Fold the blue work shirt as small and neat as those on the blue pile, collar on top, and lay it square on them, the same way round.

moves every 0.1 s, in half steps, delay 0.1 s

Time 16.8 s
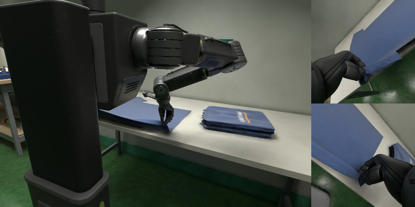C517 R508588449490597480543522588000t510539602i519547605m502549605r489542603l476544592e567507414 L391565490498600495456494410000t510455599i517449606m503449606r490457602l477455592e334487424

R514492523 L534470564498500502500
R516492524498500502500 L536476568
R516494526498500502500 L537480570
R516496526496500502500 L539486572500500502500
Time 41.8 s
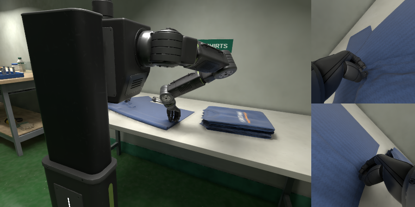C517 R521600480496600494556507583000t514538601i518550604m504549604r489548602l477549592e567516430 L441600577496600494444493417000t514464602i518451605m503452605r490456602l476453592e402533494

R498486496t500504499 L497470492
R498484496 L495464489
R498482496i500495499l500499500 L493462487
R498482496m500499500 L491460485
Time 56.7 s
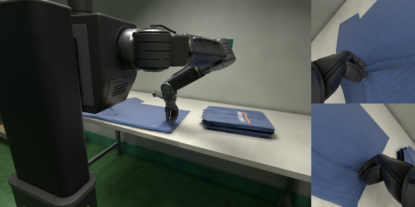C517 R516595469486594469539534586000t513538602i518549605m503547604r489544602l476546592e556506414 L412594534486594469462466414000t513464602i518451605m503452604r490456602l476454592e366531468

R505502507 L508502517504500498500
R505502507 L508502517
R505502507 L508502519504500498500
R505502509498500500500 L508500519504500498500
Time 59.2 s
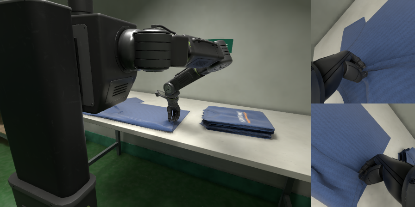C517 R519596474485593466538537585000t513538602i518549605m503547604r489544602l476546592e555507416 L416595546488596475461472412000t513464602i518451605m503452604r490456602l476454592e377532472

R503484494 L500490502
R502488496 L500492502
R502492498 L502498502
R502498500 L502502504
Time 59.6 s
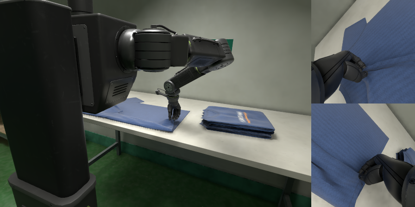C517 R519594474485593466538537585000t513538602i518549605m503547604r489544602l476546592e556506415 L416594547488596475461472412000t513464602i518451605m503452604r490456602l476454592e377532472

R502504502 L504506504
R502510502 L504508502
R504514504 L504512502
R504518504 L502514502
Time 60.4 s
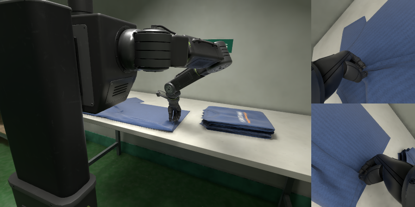C517 R520598476485593466538537585000t513538602i518549605m503547604r489544602l476546592e554508417 L417598549488596475461472412000t513464602i518451605m503452604r490456602l476454592e382533473

hold
hold
hold
hold
R502496502508500497500 L502496502506500497500
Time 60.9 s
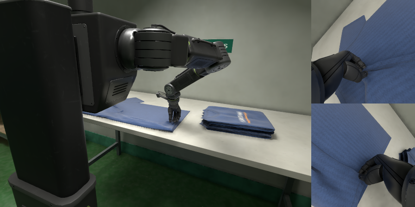C517 R520599476485593466538537585000t513538602i518549605m503547604r489544602l476546592e554508417 L417599549488596475461472412000t513464602i518451605m503452604r490456602l476454592e382533473

R505494507515500493500t500504499i500495499m500499500r500501500l500501500 L505494507511500495500t500496499i500504499m501501500r500499500l500498500
R505494507517500494500t500494501i500501499m500504500r500507500l500505500 L505492509511500495500t500505501i500499500m500497500r500493500l500493500
R503494506515500493500t499491502i500501500m500503501l500506500 L505492507511500495500t499508502i500497501m500496501l500494500
R504496504513500495500t500484502i500508500m500509501r500508500l500508500 L504494504508500497500t499515502i500490501m500491501r500493499l500492500
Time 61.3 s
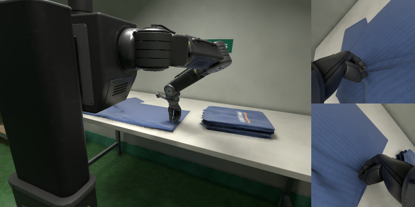C517 R521598477488596473539529587003t513534603i518549605m503550605r489549602l476550592e554508416 L418598550491597480460478411006t513468603i518450605m503449605r490451602l476449592e381534473

R504496504511500495500t500492502i500503501m500503501r500504500l501505500 L504496504508500497500t500508501i500496500m500497500r500496500l501496500
R504496504511500495500t500491500i500507500m500506500r500507500l500507500 L504494504506500497500t500508501i500494500m500494500r500492500l501493500
R504494504511500495500t500498500i500501500m500501500r500503500l500504500 L504494504506500497500t500501500i500499500m500499500r500496500l500497500
R505490507511500495500t500493500i500507500m500506500r500507500l500508500 L504488504506500497500t500506500i500494500m500494500r500492500l500492500
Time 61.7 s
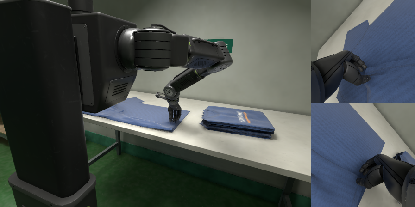C517 R521598479491597479540523589021t513523604i518556605m503556605r489557602l476557592e555508415 L418598552493598484460482410023t512478605i518443605m503443605r490443602l477442592e380534472

R507486511511500495500t500492500i500507500m500508500r500508500l500508500 L502484502508500497500t500507500i500493500m500493500r500493500l500492500
R508478517513500495500m500507500 L504478502511500495500i500494500m500494500e486490501
R512474521513500495500r500503500 L504474504511500495500e484490498
R514468525515500493500 L503470506513500495500
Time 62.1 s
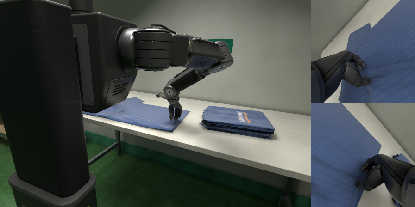C517 R523595482493599485540516590035t513515604i518563605m503564606r489564602l476565592e555507415 L419595553495599489460488409036t512484605i518437605m503436605r490436602l477434592e377533472

R515468528517500492500 L505468507513500493500
R513466527519500492500e498488504 L505466507513500493500
R514468525517500492500 L504468504513500493500
R512472521515500493500 L504472504511500495500
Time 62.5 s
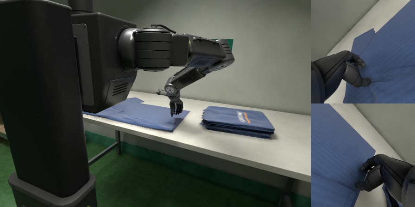C517 R525590487498600494541506591036t513515604i518563605m503564606r489564602l476565592e556505415 L420590555498600496459495409036t512485605i518436605m503436605r490436602l477434592e374532471

R510478517513500495500 L502478502510500497500
R507484511 L502484502
L502490500504500498500
hold
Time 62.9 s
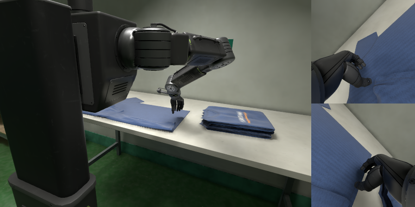C517 R527587489500600500541501591036t513515604i518563605m503564606r489564602l476565592e556505414 L420587555499600500459500409036t512485605i518436605m503436605r490436602l477434592e372531471

hold
L500498496
hold
B502501500
B510504500
B520507500
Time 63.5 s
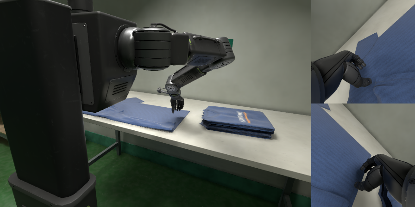C517 R527587490500600500541500591036t513515604i518563605m503564606r489564602l476565592e556505416 L420587556500600500459500409036t512485605i518436605m503436605r490436602l477434592e372531472

B531511500
B539514500
B546517500
B549518500
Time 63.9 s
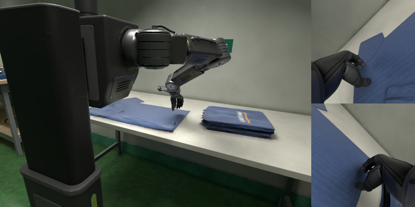C517 R528587505500600500541500591036t513515604i518563605m503564606r489564602l476565592e557505433 L421587571500600500459500409036t512485605i518436605m503436605r490436602l477434592e374531489

B550518500
B548518500
B545516500
B539514500
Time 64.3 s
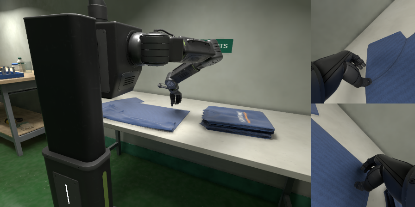C517 R528587527500600500541500591036t513515604i518563605m503564606r489564602l476565592e558505454 L422587593500600500459500409036t512485605i518436605m503436605r490436602l477434592e374531510

B530511500
B519507500
B509503500
hold
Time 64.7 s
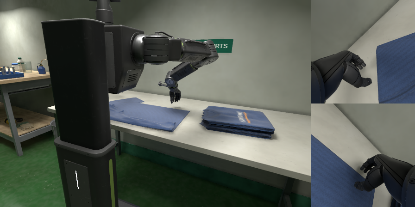C517 R528587539500600500541501591036t513515604i518563605m503564606r489564602l476565592e558504463 L422587605500600500459500409036t512485605i518436605m503436605r490436602l477434592e373531520

hold
hold
hold
hold
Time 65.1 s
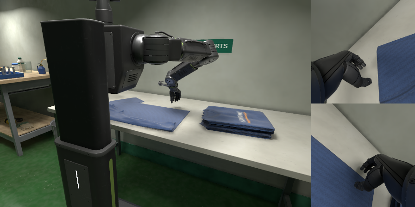C517 R529587539500600500541500591036t513515604i518563605m503564606r489564602l476565592e558505464 L422587604500600500459500409036t512485605i518436605m503436605r490436602l477434592e374531520

B507500500
B518500500
B527500500
B528500500
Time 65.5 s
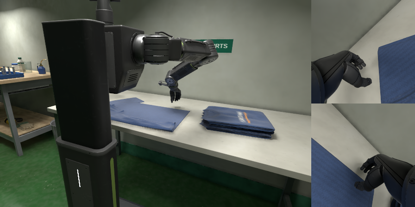C517 R530586542500600500541500591036t513515604i518563605m503564606r489564602l476565592e560505470 L423586608500600501459501409036t512485605i518436605m503436605r490436602l477434592e377531526

B520500499
hold
hold
hold
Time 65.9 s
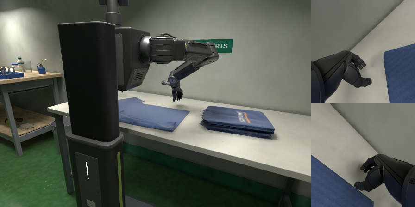C517 R533588550499600499541501591036t513515604i518563605m503564606r489564602l476565592e563504474 L427588616500600500459500409036t512485605i518436605m503436605r490436602l477434592e378531530

hold
hold
hold
hold
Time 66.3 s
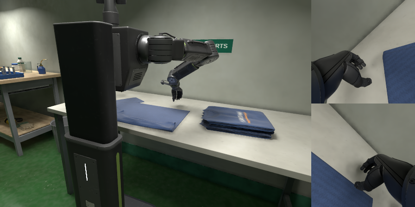C517 R533587549500600500541500591036t513515604i518563605m503564606r489564602l476565592e562505474 L427587615500600500459500409036t512485605i518436605m503436605r490436602l477434592e379531530

hold
hold
hold
hold
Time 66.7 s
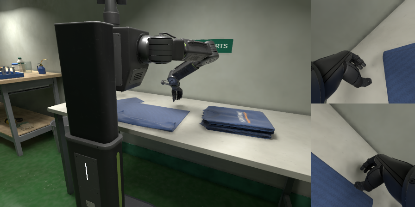C517 R533587549500600500541500591036t513515604i518563605m503564606r489564602l476565592e562505474 L427587615500600500459500409036t512485605i518436605m503436605r490436602l477434592e378531530

hold
hold
R509498491500504500500t500502500i500499500m500498500r500499500l500499500 L510496497500498500500t500499500i500502500m500502500r500501500l500502500
R519498486500506500500 L522498498500496500500
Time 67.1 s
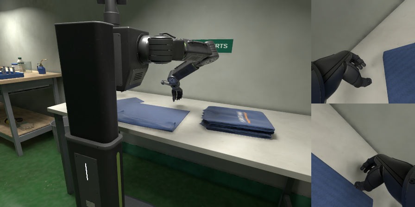C517 R533587549500600500541500591036t513515604i518563605m503564606r489564602l476565592e562505474 L427587615500600500459500409036t512485605i518436605m503436605r490436602l477434592e379531530

R530500481500510502500t500501500r500499500 L536498501498494500500i500501500m500501500
R536500477498512502500 L544500502498492502500
R539502474498514502500 L548500503498490502500
R541502472498516502500 L550502501498488502500
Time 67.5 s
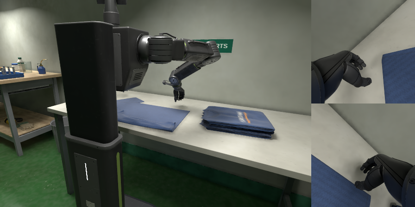C517 R538587546499600499546501589033t513516604i518562605m503562605r489563602l476564592e565505470 L432587616500600499462499407034t512484605i518438605m503438605r490437602l477436592e384532532

R541504472498518502500 L552502501498488500500
R543504472498518500500e512500483 L550504501498486500500
R541508472498520500500e510500485 L550504503498486500500
R539508474498520502500e510502485 L546508502498486502500
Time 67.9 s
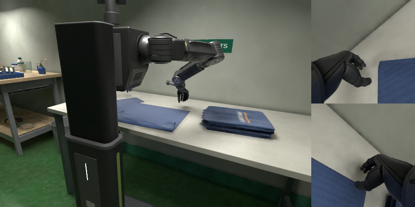C517 R544588542498600498554502584033t513516604i518562605m503562605r489563602l476564592e568505467 L440588617500600497469497405034t512484605i518438605m503438605r490437602l477436592e392532534

R537510475498520502500e507504489 L544510502498486502500
R532514477498520502500 L540512500498486502500
R530514481498522502500 L536514499498486502500
R524516482498522502500 L530514499498486502500
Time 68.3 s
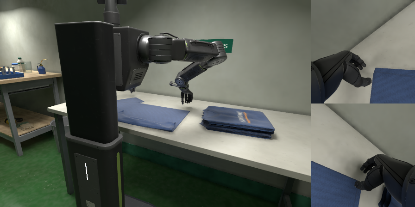C517 R550590539497600497564504577033t513516604i518562605m503562605r489563602l476564592e569506464 L448590617499600496477496403034t512484605i518438605m503438605r490437602l477436592e401533535

R519518486498520502500 L524516498498486500500
R515520487496520500500 L518518500498486500500
R511520491498518500500 L512518499498486500500
R507520495498518500500 L508520499498488502500
